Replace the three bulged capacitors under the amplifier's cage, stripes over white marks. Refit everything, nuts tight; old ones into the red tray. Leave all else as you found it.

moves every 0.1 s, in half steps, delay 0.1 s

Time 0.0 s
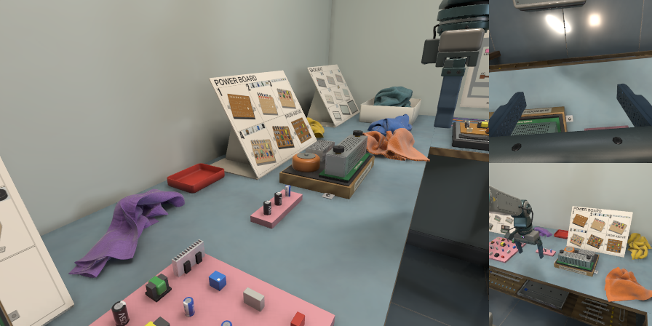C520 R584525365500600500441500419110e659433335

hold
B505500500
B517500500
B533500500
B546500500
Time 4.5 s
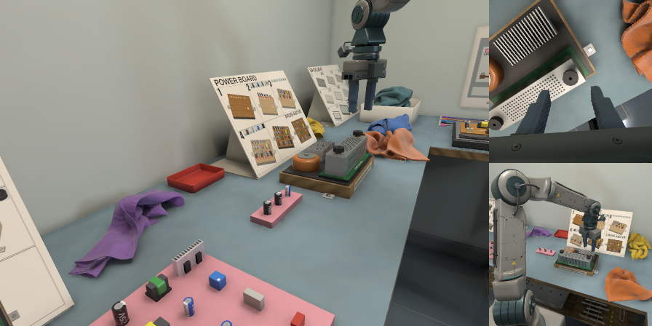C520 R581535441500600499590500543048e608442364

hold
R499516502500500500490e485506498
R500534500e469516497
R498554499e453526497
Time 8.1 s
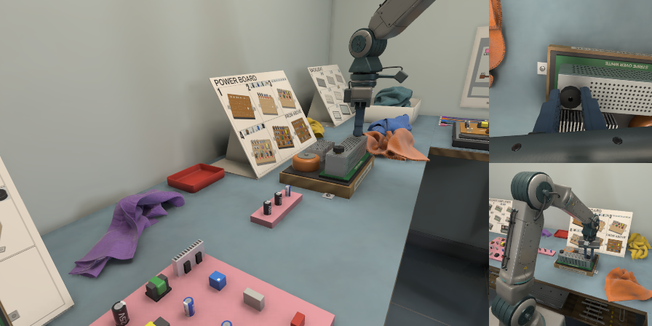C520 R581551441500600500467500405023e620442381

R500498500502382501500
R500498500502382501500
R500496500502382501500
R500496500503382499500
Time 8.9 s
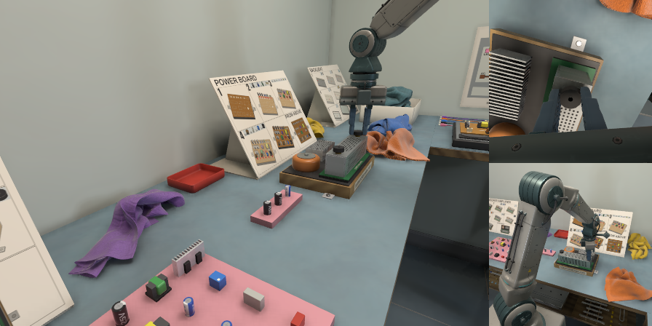C520 R581551441500600500599500484023e628442386

R502496501502402501500
R502496501502422501500
R502496501500432500500
R502496501500448500500
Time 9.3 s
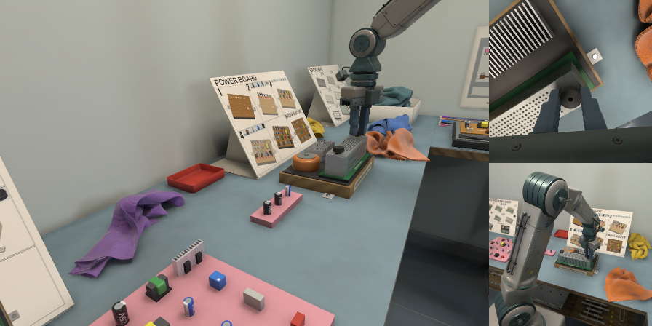C520 R581551441500600500587500549023e631442389

R502496501500474500500e512500507
hold
hold
hold
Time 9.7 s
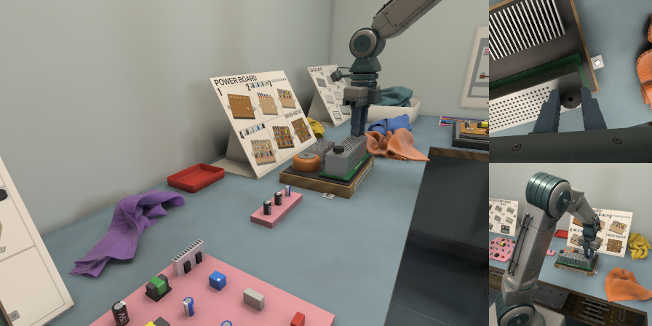C520 R581551441500600500577500564023e633443390

R500500500500500500500
hold
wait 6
R500500500500500500514
hold
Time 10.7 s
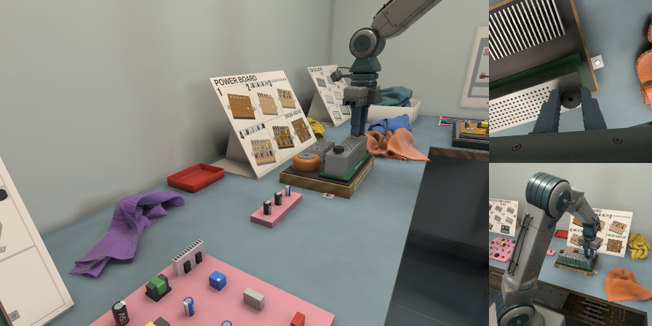C520 R581551441500600500577500564026e633443390

hold
hold
R500500500500512500500
R500498500500554500500
R503496499500596500500
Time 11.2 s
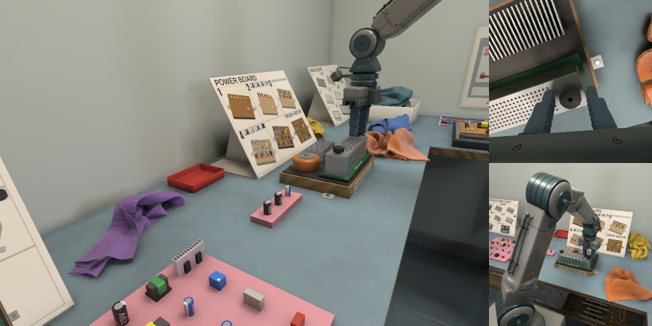C520 R581551441500600500579500562037e633443390

R501496498500614500500
R500498500500618500500
R499500502500618500500
R500500500500616500500
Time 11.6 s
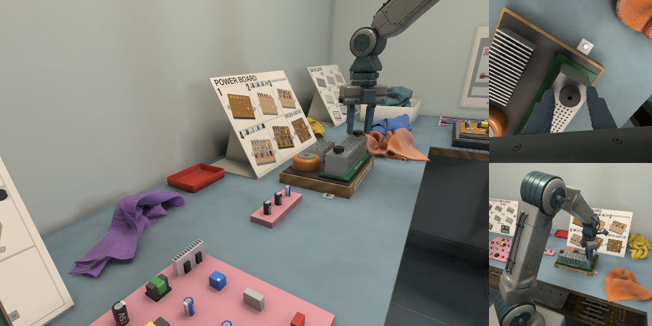C520 R581550441500600500599500489037e629442387

R500500500500616500500
R500500500500618500500
R500500500500618500500
R500500500500618500500
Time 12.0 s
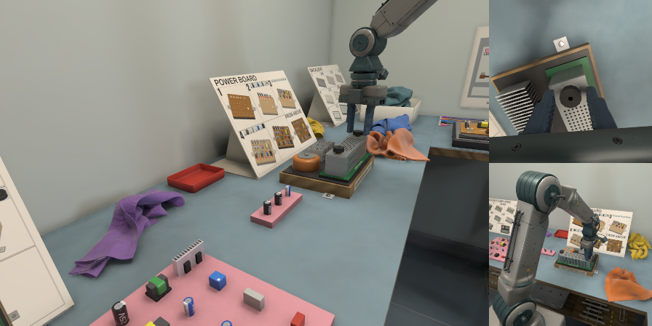C520 R581550441500600500556500417037e626441384

R500500500500618500500
R500500500499618502500
R500500500499616502500
R500500500498616499500
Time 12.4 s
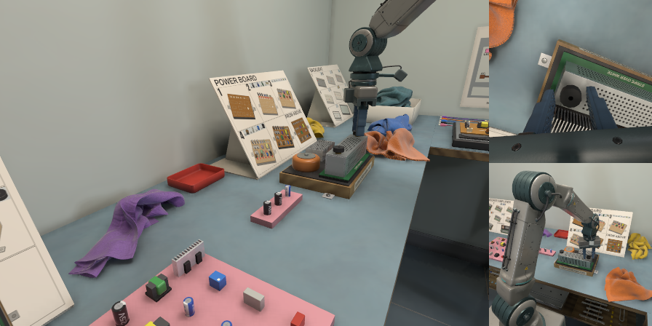C520 R581550441500600500472500404037e622441381

R500500500498618499500
R500500500500618500500
R503500499500616500500
R500502500500616500500
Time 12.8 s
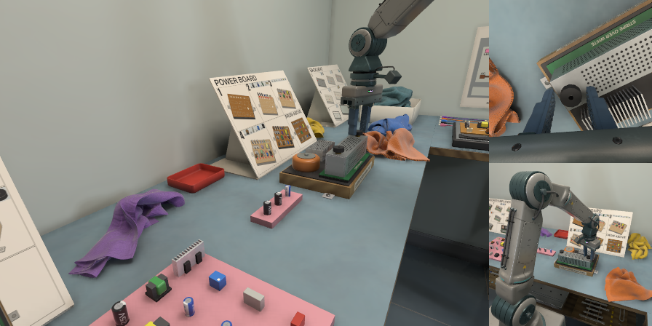C520 R581550441500600500409500459037e619441379

R500502500500618500500
R500500500500618500500
R500498500500618500500
R500500500500618500500
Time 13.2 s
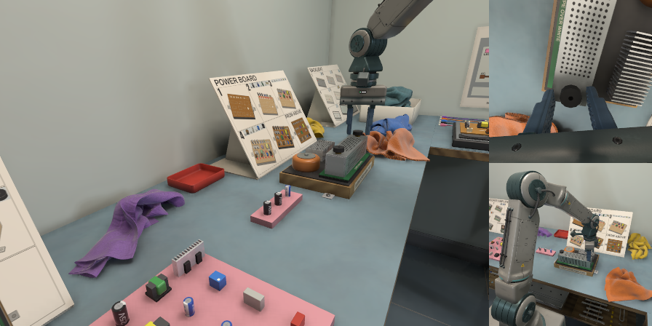C520 R581550441500600500410500543037e615442376

R500500500500616500500
R500500500500616500500
R500500500500618500500
R500500500500618500500
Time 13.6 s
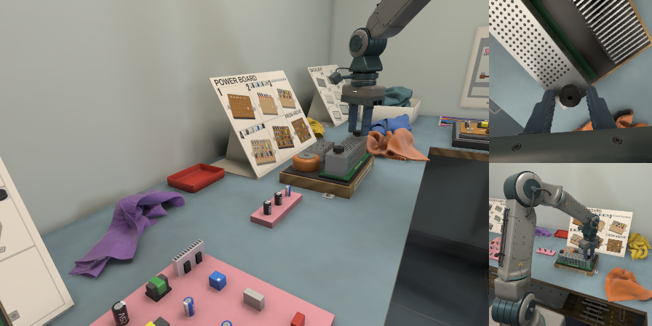C520 R581550441500600500474500597037e610443374

R500500500500618500500
R500500500500618500500
R500500500500616500500
R500502500500606500500
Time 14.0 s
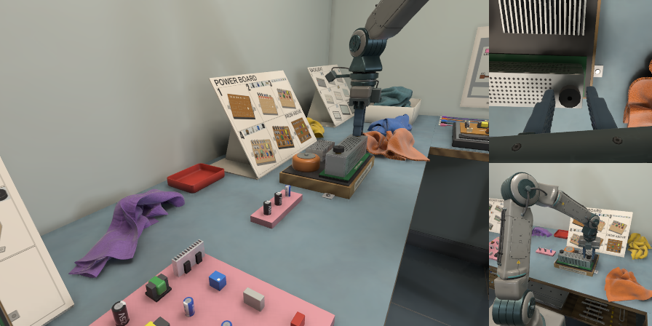C520 R581550441500600500558500581037e604445370

R500500500500564500500
R501500498500522500500
hold
hold
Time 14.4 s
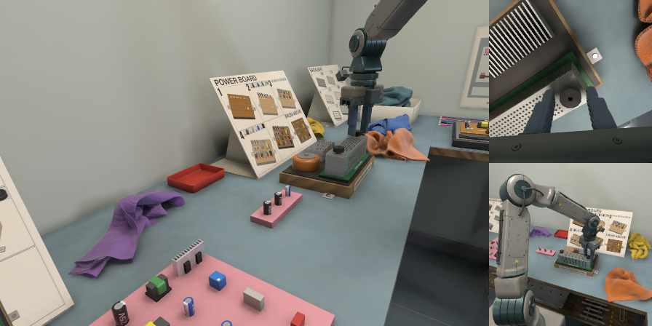C520 R581550441500600500590500543037e600447368

R499500502500500500479
hold
R502500501
hold
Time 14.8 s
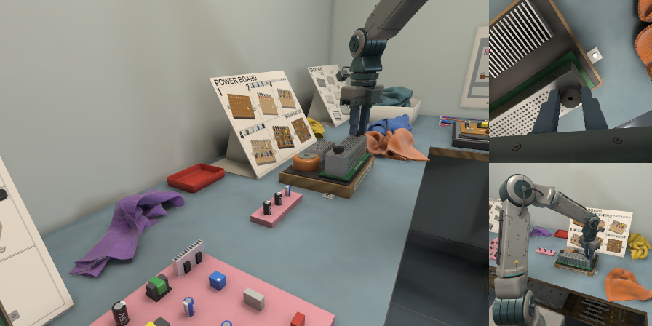C520 R581550441500600500590500543025e600447368

R502500501500488500500
R502500501500446500500
R502500501500404500500
R502500501502386501500
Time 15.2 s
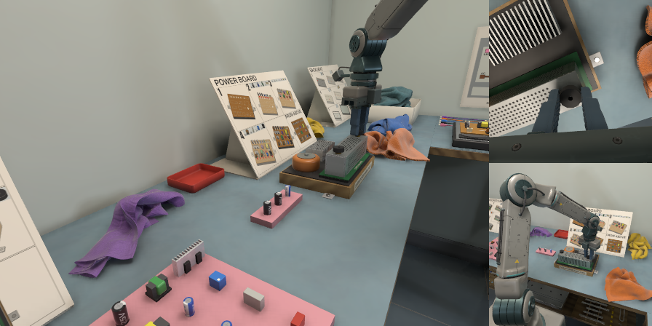C520 R581550441500600499576500565025e602446369

R500500500502384501500
R500500500500382500500
R500500500501382498500
R500500500500382500500
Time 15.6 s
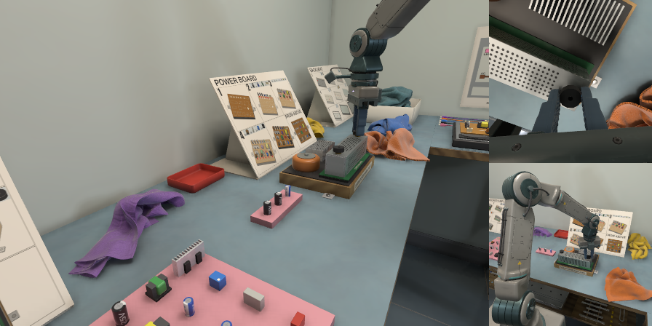C520 R581550441500600500499500600025e608444372

R502500501500382500500
R502500501500382500500
R502500501500384500500
R502500501500384500500
